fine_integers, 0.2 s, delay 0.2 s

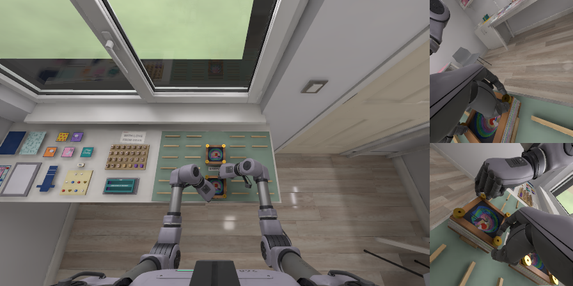R 338 -59 76, 0 4 -100, -1 100 4, 18, tips 16 22 124, 22 67 125, 5 44 74, -11 40 66, -27 38 60. L 237 45 76, -2 -3 -100, 71 70 -4, 7, tips 15 -31 124, 22 -62 125, 5 -45 63, -12 -42 56, -28 -41 51. Base. Head 0 69. Camera 216 0 924, 36 0 -93, 0 -100 0
33783,-5870,7569,-118,31360,555,1824,1584,2232,12443,2229,6743,12548,500,4368,7399,-1132,4028,6611,-2708,3778,5963,23651,4534,7638,-12150,-28849,555,703,1490,-3144,12395,2179,-6217,12544,500,-4477,6304,-1174,-4249,5592,-2784,-4060,5094,0,0,0,17,11984

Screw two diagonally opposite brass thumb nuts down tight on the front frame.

33620,-5376,7615,-11527,29390,598,1559,1528,2452,12412,2222,6750,12546,500,4356,7383,-1155,4037,6568,-2696,3751,5913,23565,4631,7589,-12125,-28839,566,0,1882,-4217,12106,2078,-5140,12176,500,-4456,6333,-1172,-4252,5584,-2765,-4071,5095,14,-11,-2,-8,11981
